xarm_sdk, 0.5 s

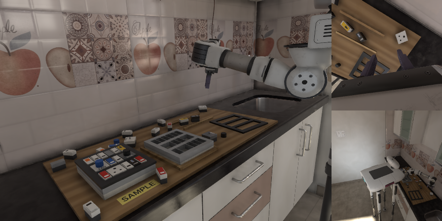R 718 -356 1006, 15 9 -98, 44 -90 -2, 56. Base. Camera 223 789 1219, 55 -79 -27, -83 -55 -7
arm.set_servo_cartesian([718.2, -356.3, 1006.1, -178.9, -9.9, 25.7])
arm.set_gripper_position(435)
base.move(0.0, 0.0, 0.0)

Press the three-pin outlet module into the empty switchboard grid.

arm.set_servo_cartesian([772.5, -408.0, 910.7, -179.4, -0.6, 35.3])
base.move(0.0, 0.1, 0.0)
